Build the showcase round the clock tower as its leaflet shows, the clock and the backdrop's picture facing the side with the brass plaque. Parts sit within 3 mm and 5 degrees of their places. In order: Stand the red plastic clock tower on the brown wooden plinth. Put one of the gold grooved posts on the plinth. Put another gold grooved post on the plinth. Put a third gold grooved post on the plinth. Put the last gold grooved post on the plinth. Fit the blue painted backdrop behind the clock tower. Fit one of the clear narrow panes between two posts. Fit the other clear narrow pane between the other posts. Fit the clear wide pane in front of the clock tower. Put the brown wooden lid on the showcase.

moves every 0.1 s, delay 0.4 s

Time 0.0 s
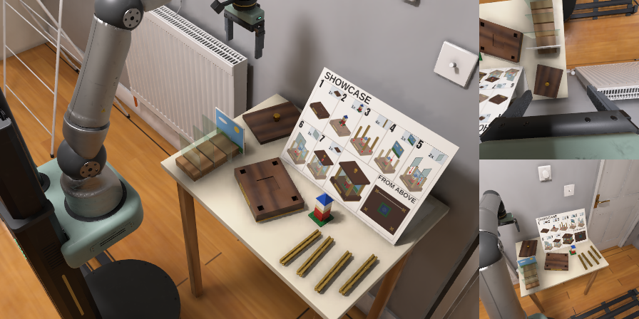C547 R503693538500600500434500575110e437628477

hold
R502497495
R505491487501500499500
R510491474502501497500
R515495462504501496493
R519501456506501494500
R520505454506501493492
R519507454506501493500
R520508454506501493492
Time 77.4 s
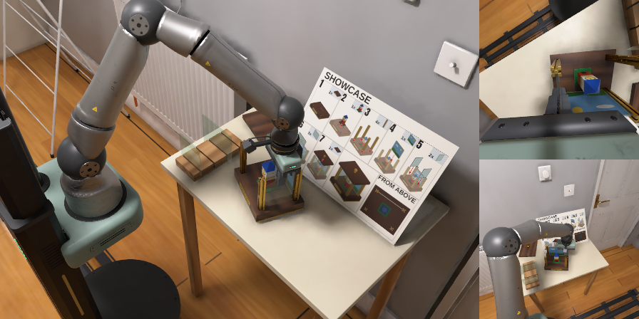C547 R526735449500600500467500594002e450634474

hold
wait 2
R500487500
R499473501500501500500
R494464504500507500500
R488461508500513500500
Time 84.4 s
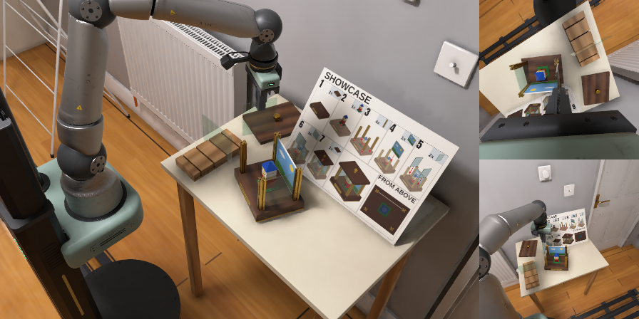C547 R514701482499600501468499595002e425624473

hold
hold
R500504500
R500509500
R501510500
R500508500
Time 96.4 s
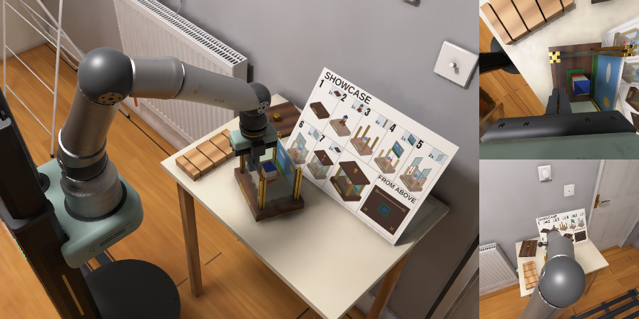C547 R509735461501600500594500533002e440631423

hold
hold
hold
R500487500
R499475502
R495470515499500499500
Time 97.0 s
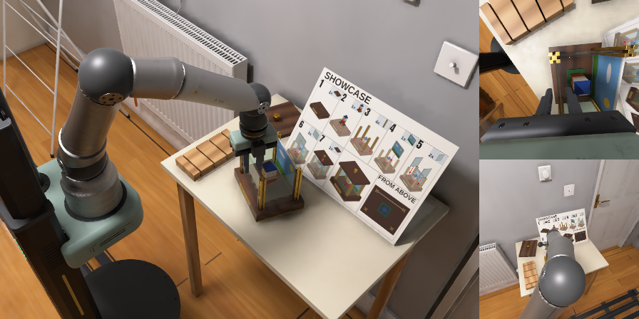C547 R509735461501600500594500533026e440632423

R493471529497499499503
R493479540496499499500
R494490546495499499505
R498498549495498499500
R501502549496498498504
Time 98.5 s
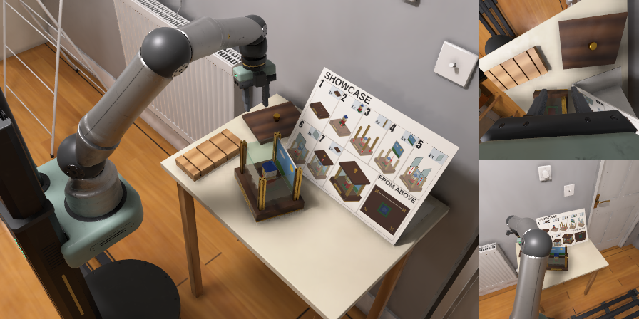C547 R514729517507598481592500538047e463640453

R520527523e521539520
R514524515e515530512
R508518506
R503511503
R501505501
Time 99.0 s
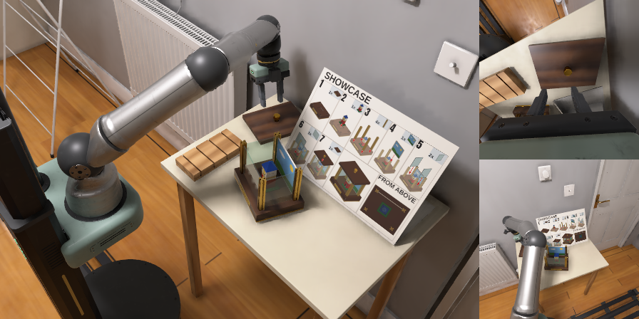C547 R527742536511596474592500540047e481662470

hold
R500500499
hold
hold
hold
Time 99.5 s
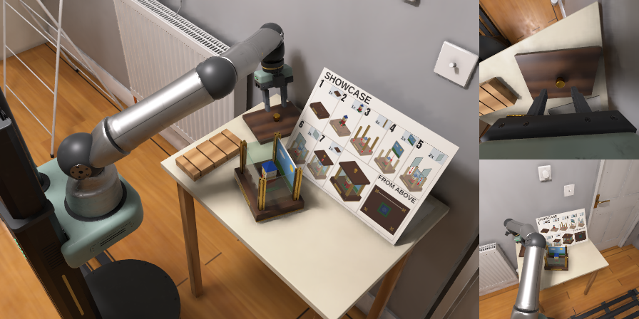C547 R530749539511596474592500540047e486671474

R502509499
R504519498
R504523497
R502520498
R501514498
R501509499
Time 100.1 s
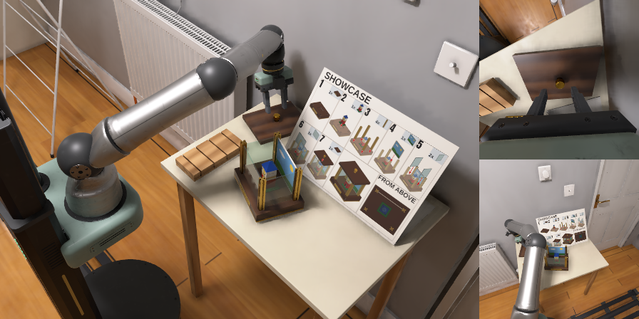C547 R531752538511596474592500540047e486672474

R500505499
hold
hold
R500499500500500501460
R500499500500499501460
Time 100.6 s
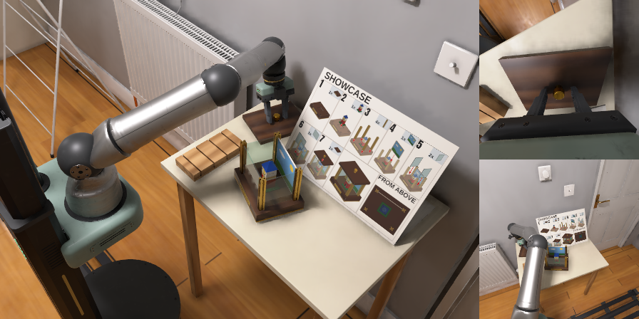C547 R532760537511596475592500540047e488676474

R500500500500499500460
R500500500500500500490
R500500500500500500490
R500500500500500500490
hold
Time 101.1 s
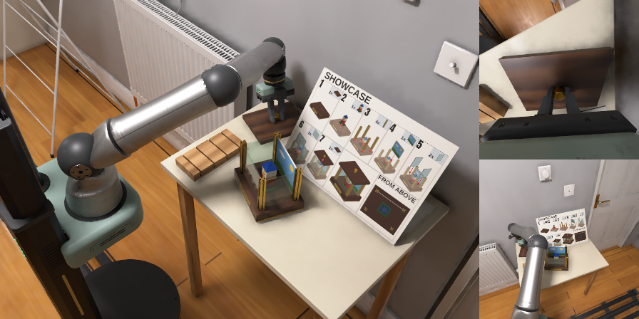C547 R531760537511596475591501540021e488676474

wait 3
R500487500500499500500
R500472499500497500500
R500459498501491500500
R501453496500485500500
R500451492500483499500
R499453489500482500500
R499456485500481500500
R499458482500482500500
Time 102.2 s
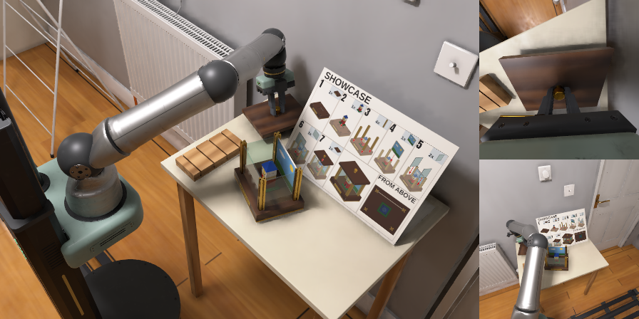C547 R531750537512596476588500547021e486671472

R497460477500482500500
R497463473499482500500
R497466469499482500500
R496470466500482500500
R496474463500482500500
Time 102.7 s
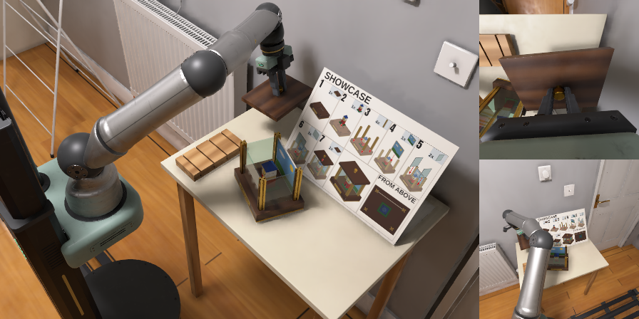C547 R531724530520596482567500574021e479657460

R495479460500482501500
R494484458500482501500e482495455
R494489456500482500500
R495494456500482500500
R494499456500482500500
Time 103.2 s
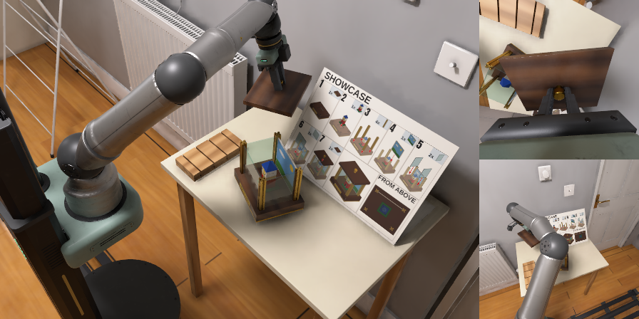C547 R529707512526596490537500593021e469646439

R494505456499482500500e485514454
R494509457499482500500
R495516459500482501500
R494522463500483501500
R496527472500487500500e493524469
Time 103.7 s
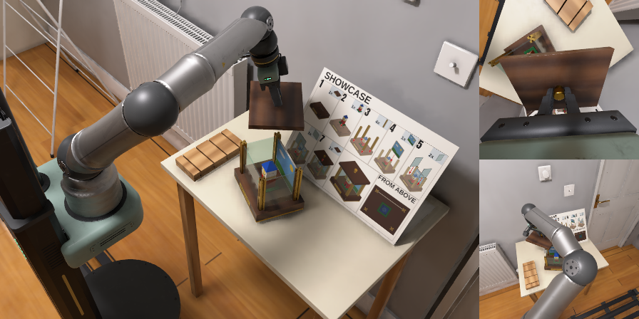C547 R525702488528596500502500600021e457646414

R497528483500492500500e497520479
R498521492500496500500e500512490
R499512498
R500505500
hold
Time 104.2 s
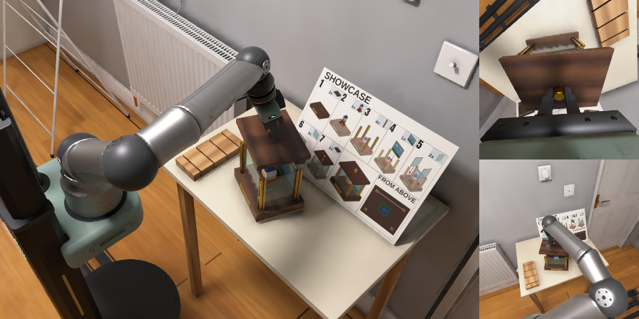C547 R522712468526596508470500595021e451658392

hold
R500499500
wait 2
R500503500
R500507500
R500508500
R500506501
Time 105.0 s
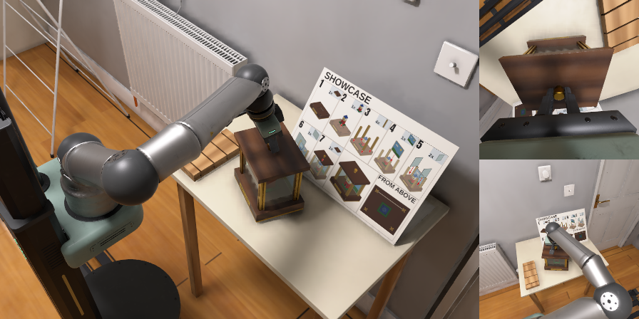C547 R522719465526596509467500594021e451662389

R500506500
R500505500499500500500
R500503500
hold
hold
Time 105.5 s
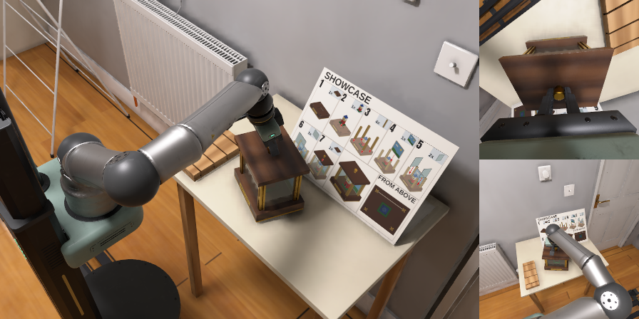C547 R522722466526596509467500594021e451662389

hold
R500501500500500500527
hold
hold
hold
hold
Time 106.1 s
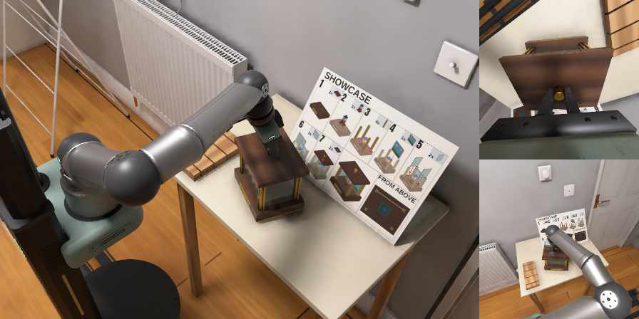C547 R522724466526596508467501594021e452662389

hold
R499490499500500500505
R497480499500500500522e495496500
R493473497
R490471496
R491474497
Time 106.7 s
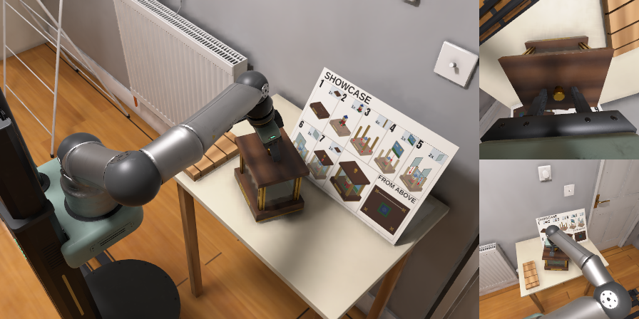C547 R522724466526596509467501594053e452662389

R494481498
R497487499e498499499
R498491499
R500497500
hold
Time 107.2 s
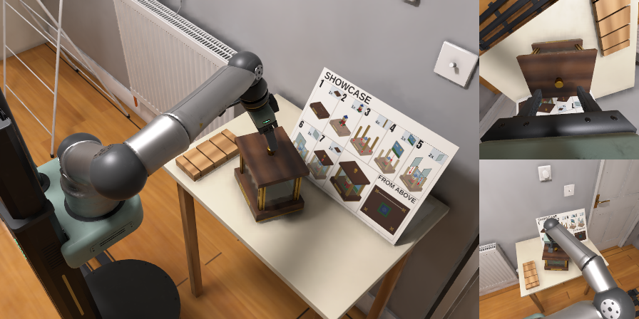C547 R518710464526596509467501594070e446658389

hold
hold
hold
hold
hold
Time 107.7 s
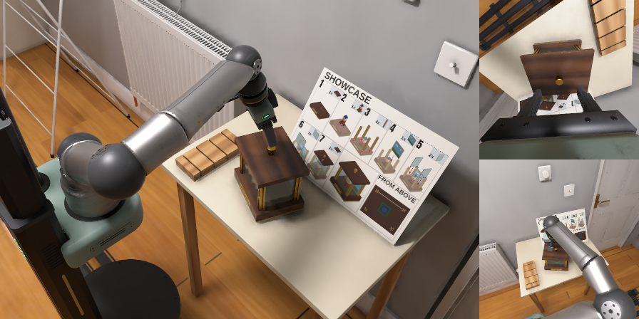C547 R517707464526596508467501594070e445658389

hold
hold
hold
hold
hold
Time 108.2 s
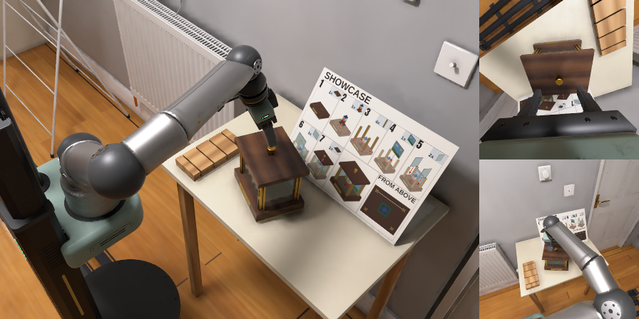C547 R517707464526596508467501594070e445658389

done
